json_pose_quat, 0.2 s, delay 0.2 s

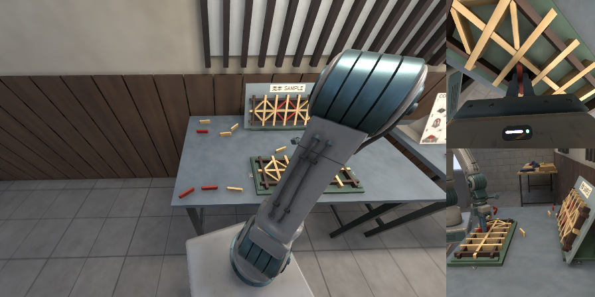R 268 -315 49, 0 0 -100, 50 -87 0, 9. Base. Camera 0 127 622, 66 -19 -73, -28 -96 0
{"arm": {"position": [0.268, -0.315, 0.049], "rotation": [0.000, 0.966, 0.259, -0.001], "gripper": 0.009}, "base": [0.000, 0.000, 0.000]}

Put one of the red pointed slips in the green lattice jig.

{"arm": {"position": [0.268, -0.316, 0.032], "gripper": 0.024}}
